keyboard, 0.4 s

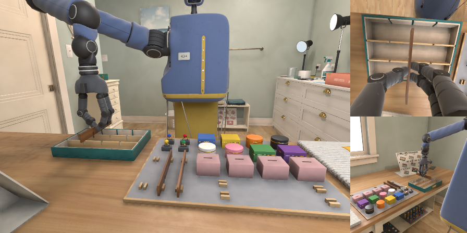R -287 197 654, 1 100 1, 99 -1 -15, 0, tips 0 -10 176, 15 11 178, -15 11 178. Base. Camera 1059, -1 26 97, 100 2 0

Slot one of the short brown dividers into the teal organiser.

> a49 f10 w41
